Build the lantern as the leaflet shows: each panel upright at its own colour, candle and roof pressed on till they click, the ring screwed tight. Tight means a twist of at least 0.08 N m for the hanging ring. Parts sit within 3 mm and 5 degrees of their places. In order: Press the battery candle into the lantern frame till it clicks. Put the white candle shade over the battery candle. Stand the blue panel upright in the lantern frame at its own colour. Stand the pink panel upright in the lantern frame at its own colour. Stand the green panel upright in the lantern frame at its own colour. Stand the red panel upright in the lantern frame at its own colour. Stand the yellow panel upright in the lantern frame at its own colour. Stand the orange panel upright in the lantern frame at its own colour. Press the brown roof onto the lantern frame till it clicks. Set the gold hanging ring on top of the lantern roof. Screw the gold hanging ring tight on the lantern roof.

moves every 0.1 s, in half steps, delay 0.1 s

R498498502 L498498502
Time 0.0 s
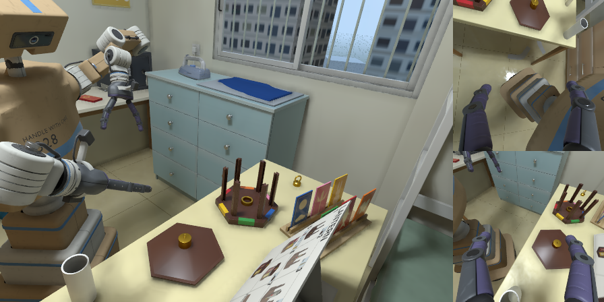C527 R447588364516558579598501479126t500426646i500574647e390568284 L420591450516587453448467421126t500575646i500426647e406531538

R498494502 L498496502
R498488502e506496502 L498488502e508500498
R496478502e506488502 L498478502e512496498
R496470502e506478504 L496470502e514488496
R496462502e506470504 L496464502e512480496
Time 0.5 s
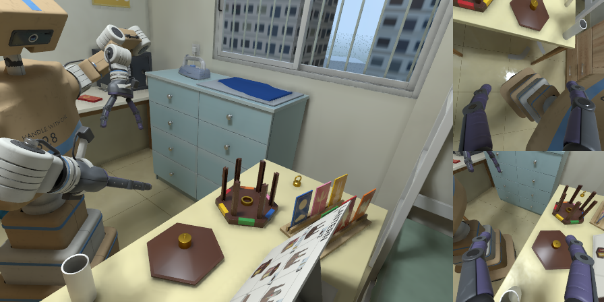C527 R447586364516558580598501480126t500426646i500574647e390567284 L420589450516587453448467421126t500575646i500426647e407531538

R498454502e508462504 L498456500e510472496
R498448502e510460506 L498448500e506468496
R498444502e512462506 L498444502e504466496
R498450502e510464506 L496452502e504468498
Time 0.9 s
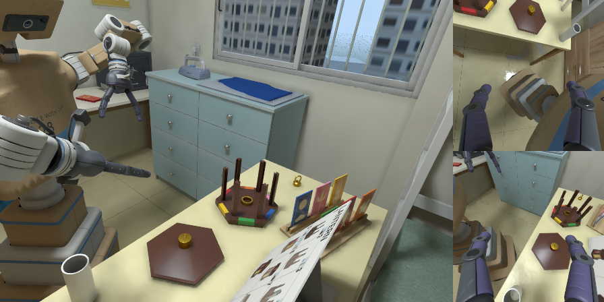C527 R446577364516558580598501480126t500426646i500574647e391560285 L420580450516587453448467421126t500575646i500426647e408525537

R498456502e508466504 L498458502e506468498
R498456502e506464504 L498458502e506468498
R496454502e506460504 L498454502e504464498
R496454502e504458504 L496454502e504464498
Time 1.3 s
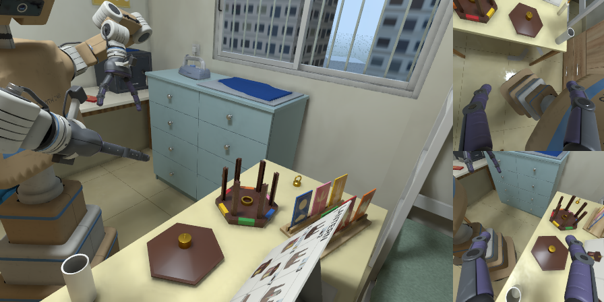C527 R447567364516558580598501480126t500426646i500574647e392552285 L420571450516587453448467421126t500575646i500426647e409518537

R498454502e504460504 L496456502e504464498
R498454502e506460504 L498454502e504464498
R498456502e504462504 L498456502e504464498
R498454502e506458504 L498454502e504464496
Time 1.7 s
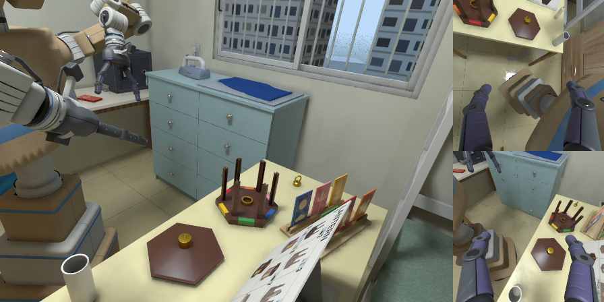C527 R446558364516558580598501480126t500426646i500574647e392543286 L419562450516587453448467421126t500575646i500426647e410510536

R496456502e506462504 L498456502e504466498
R496456504e504462504 L498456502e504466498
R498458504e504462502 L496458502e504466498
R498458502e506462502 L496460502e504466498
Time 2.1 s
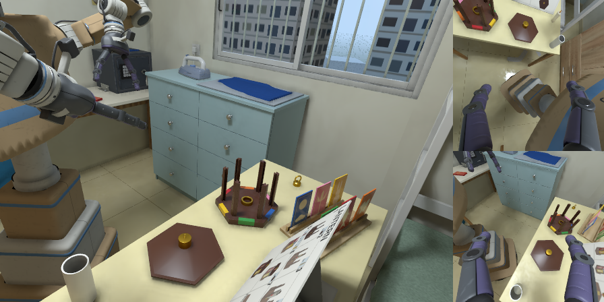C527 R446550364516558580598501479126t500426646i500574647e392535286 L420553450516587453448467421126t500575646i500426647e410502536

R496454502e506462504 L498456502e504464498
R496452502e506460504 L498454502e504462498
R496454502e504458502 L496456502e504464498
R498454502e506460502 L496456502e504464498
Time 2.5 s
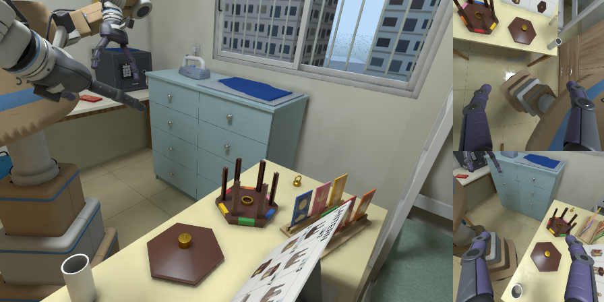C527 R446541364516558580598500480126t500426646i500574647e393527286 L420544450516587453448467421126t500575646i500426647e411494535

R498456502e506462504 L498456502e504466498
R498460502e506464504 L498458502e504468498
R496460502e504464502 L498460502e506468498
R496458504e504462502 L496460502e506466496
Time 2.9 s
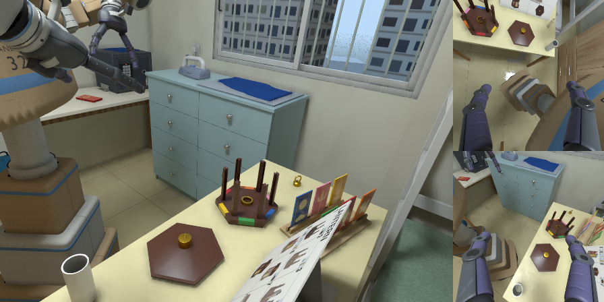C527 R447531364516558580598501479126t500426646i500574647e393516287 L420535450516587453448467421126t500575646i500426647e412485535

R496454504e506460504 L496456502e506464496
R498454502e506460504 L496454502e506464496
R498460502e504462502 L498460502e506468496
R498466502e502466502 L498466502e508474498
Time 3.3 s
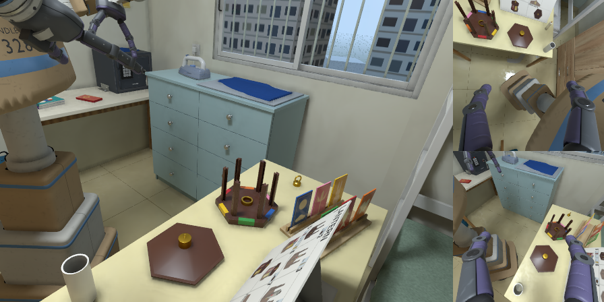C527 R447524364516558580598501480126t500426646i500574647e394510287 L420527450516587453448467421126t500575646i500426647e412479534

R496476502e502476502 L498476502e508484498
R496484502 L496486502e506492496
Le504500496
hold
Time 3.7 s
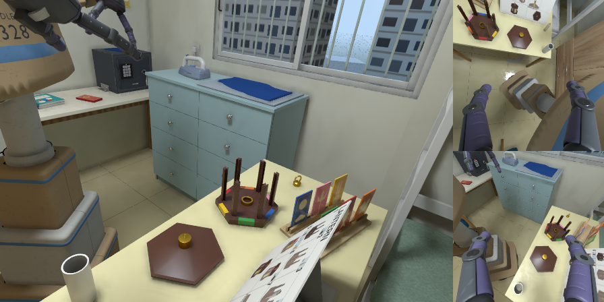C527 R447519364516558580598501480126t500426646i500574647e393504287 L420522450516587453448467421126t500575646i500426647e414475533

hold
Rt500510500i500490500
Rt500512500i500488500
Rt500511500i500489500
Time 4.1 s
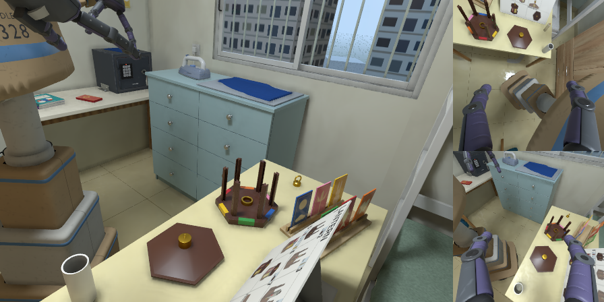C527 R447519364516558580598501480120t500431647i500568647e393505287 L420522450516587453448467421126t500575646i500426647e414475533

Rt500508499i500490499
Rt500506500i500489500
Rt500505500i500489500
Rt500506500i500488500
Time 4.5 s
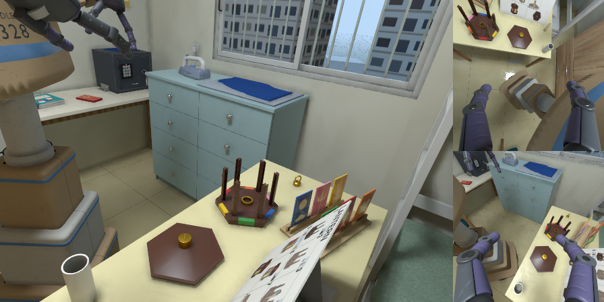C527 R447519364516558580598501480095t500442646i500554647e393504287 L420522450516587453448467421126t500575646i500426647e414475533

Rt500507500i500489500
Rt500508500i500489500
Rt500508500i500490500
Rt500508500i500495500
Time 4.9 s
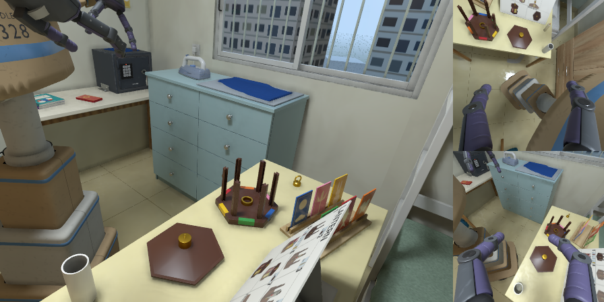C527 R447519364516558580598501480074t500451646i500541647e393504287 L420522450516587453448467421126t500575646i500426647e414475533

Rt500508500i500496500
Rt500508500
Rt500499500i500495500
Rt500508499i500484497
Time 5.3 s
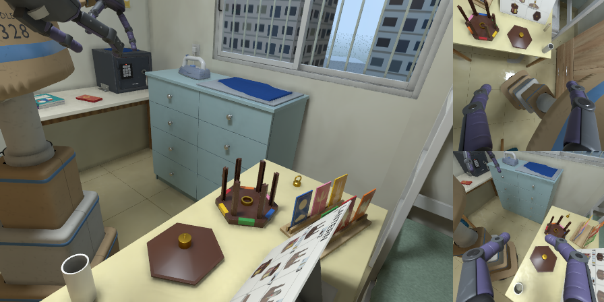C527 R447519364516558580598501480059t500461646i500536647e393504287 L420522450516587453448467421126t500575646i500426647e414475533

Rt500504499i500495499
Rt500504500i500504500
hold
hold
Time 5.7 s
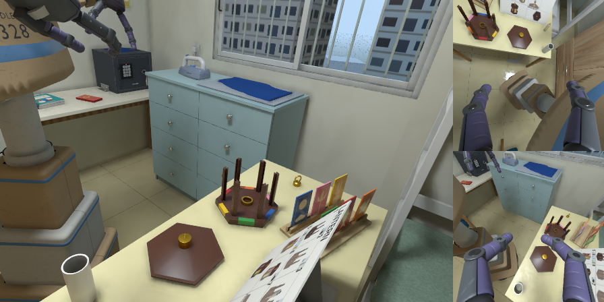C527 R447519364516558580598501480051t500464646i500531646e393504287 L420522450516587453448467421126t500575646i500426647e414475533

hold
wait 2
R496498504
R494496506
hold
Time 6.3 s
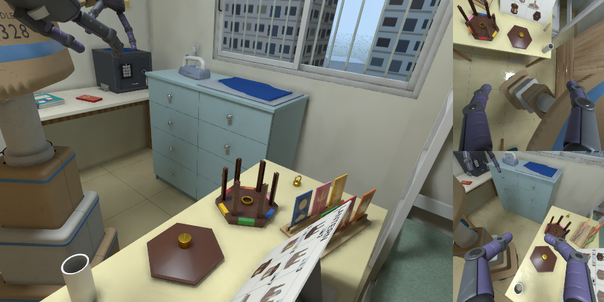C527 R446519364516558580598501480055t500464646i500535646e393505287 L420522450516587453448467421126t500575646i500426647e414475533

hold
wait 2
R500496502500502498500
R510498502502504498500e508512506
R522502502504510496500e512522508
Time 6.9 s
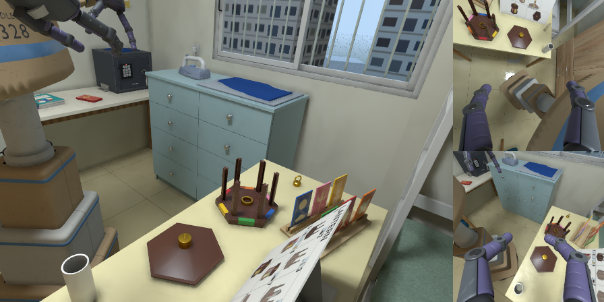C527 R447518364517558580598500479055t500464646i500535646e393505287 L420522450516587453448467421126t500575646i500426647e414475533

R536506500506516494500e510528508
R548510496508520492500e506538510
R556514487510526492500e504548512
R566522477510536494500e500556514
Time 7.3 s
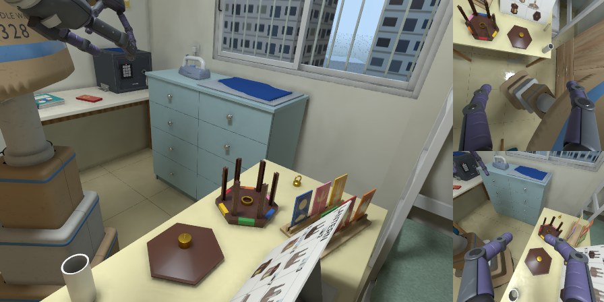C527 R454520364526554580595498470055t500464646i500535646e394510288 L420522450516587453448467421126t500575646i500426647e414475533

R570530461512544496500e492560514
R573540441512550498500e480568516
R569556419512558502500e470574518
R557574393512566506500e458578520
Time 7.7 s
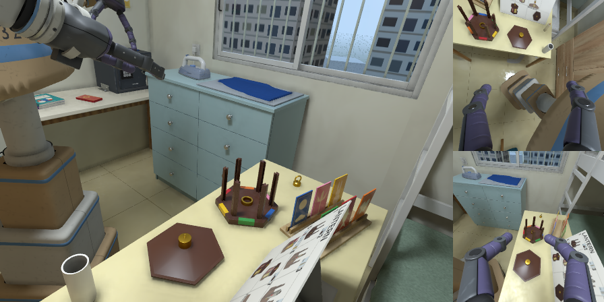C527 R470526355550546573583500444055t500464646i500535646e392522291 L420522450516587453448467421126t500575646i500426647e414475533

R537590368508570512500e446574519
R514606348504574518500e436568519
R484624328502580524500e426562521
R452628323498578528500e420552521
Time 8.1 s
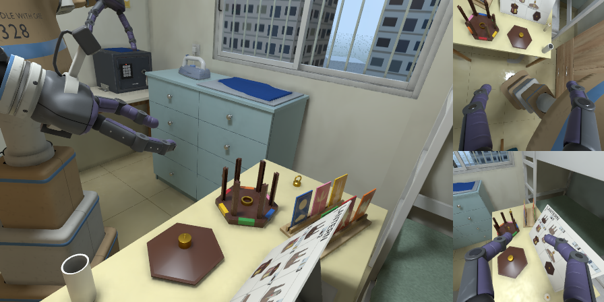C527 R480545328575548546547510412055t500464646i500535646e381537295 L420522450516587453448467421126t500575646i500426647e414475533

R420628321496576532500e416540519
R394618333492570532500e420530519
R376606345490564532500e422522517
R373584371490556530500e434512515
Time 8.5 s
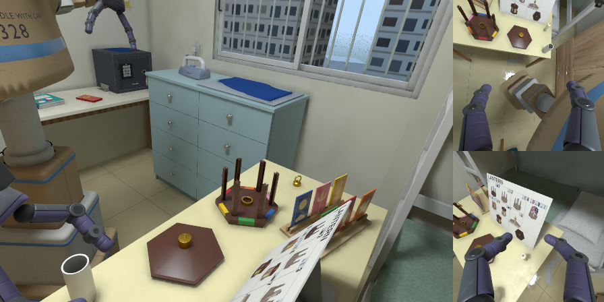C527 R465572290576564505495513401055t500464646i500535646e364546299 L419522450516587453448467421126t500575646i500426647e414475534

R377566393490548528500e444504513
R397544419492538524500
R425526447494526516500
R458512472496514510500
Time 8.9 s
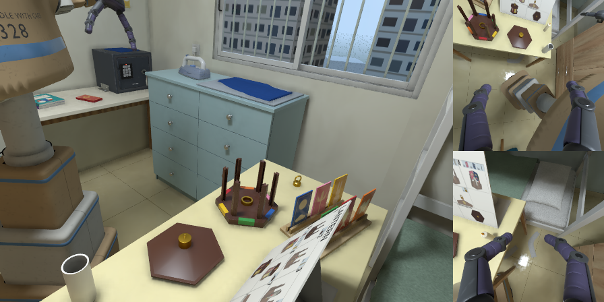C527 R441588266560577478461504408055t500464646i500535646e351548302 L419522450516587453448467421126t500575646i500426647e414475534

R484502492
R496496500498502502500
hold
hold
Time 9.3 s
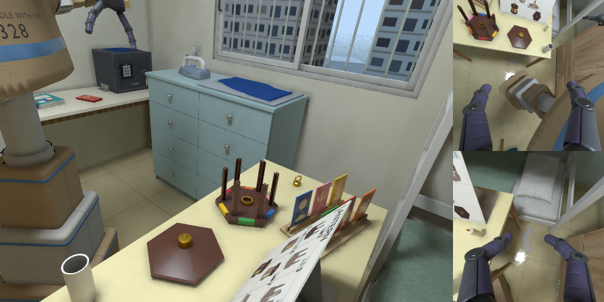C527 R435590262555579473455500411055t500464646i500535646e349547302 L420522450516587453448467421126t500575646i500426647e414475534

hold
hold
R500496502
hold
hold
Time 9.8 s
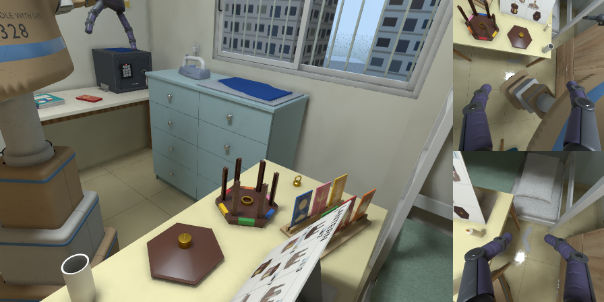C527 R436590262555579472455500411055t500464646i500535646e349548302 L420522450516587453448467421126t500575646i500426647e414475534

hold
B503503500
B509511499
B517521497
B524531496
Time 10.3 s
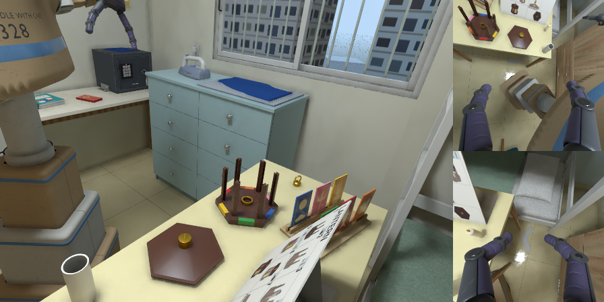C527 R436590263555579473455501411055t500464646i500535646e350548304 L420522451516587453448467421126t500575646i500426647e415475536

B531539495
B536545495
B540550494
L500498500 B541551494
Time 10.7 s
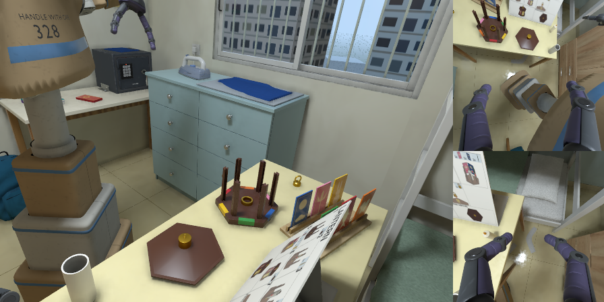C527 R446589279554579472454500411055t500464646i500535646e360548319 L433522467515587453447467422126t500575646i500426647e428476551

B542552494
B539548494
B536545495
B530537496
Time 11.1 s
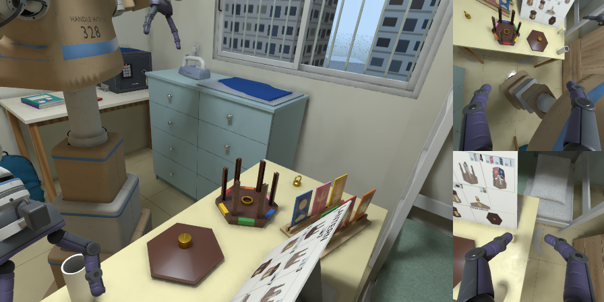C527 R460590299554579471452500412055t500464646i500535646e375547341 L450522487514587453446467423126t500575646i500426647e447475571

B524530496
B515519497
B507509499
hold
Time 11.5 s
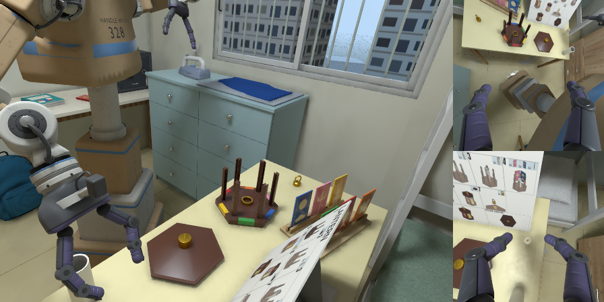C527 R469589311553579470451500413055t500464646i500535646e383548354 L461522500513587452445466423126t500575646i500426647e458475582

hold
hold
hold
hold
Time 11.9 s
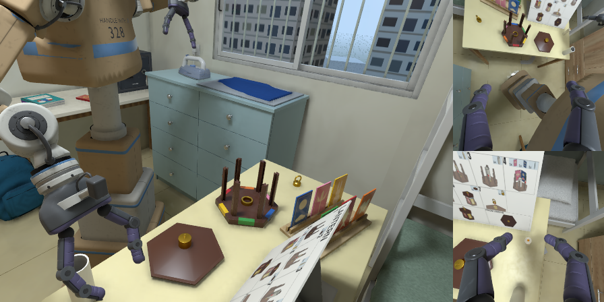C527 R468590310554579470451500413055t500464646i500535646e384548354 L460522499514587453445467423126t500575646i500426647e459475583

hold
hold
hold
hold
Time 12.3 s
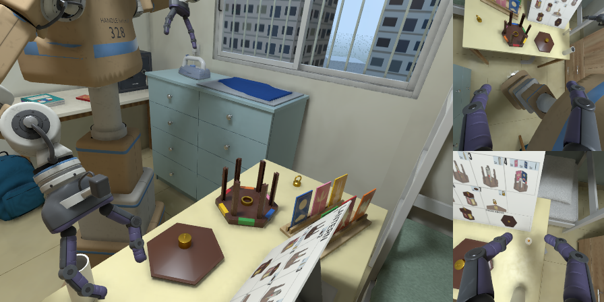C527 R469590311554579470451500413055t500464646i500535646e384547354 L461522500514587453445467423126t500575646i500426647e459475583

hold
R496514500
R494538498500502500500
R494570498
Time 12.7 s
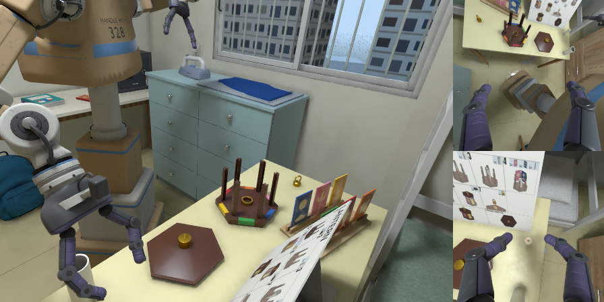C527 R469591310553579470451500413055t500464646i500535646e384548355 L461522500514587453445467423126t500575646i500426647e459475583

R496592500
R498598502
R498590502
R498568502
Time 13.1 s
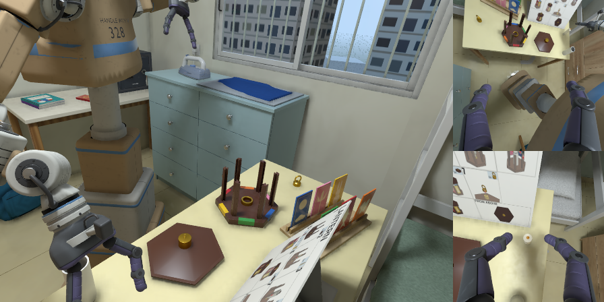C527 R468609310553579470450501413055t500464646i500535646e384553361 L461522499514587453445467423126t500575646i500426647e459475583

R496542502
R498516502
R498504502
hold
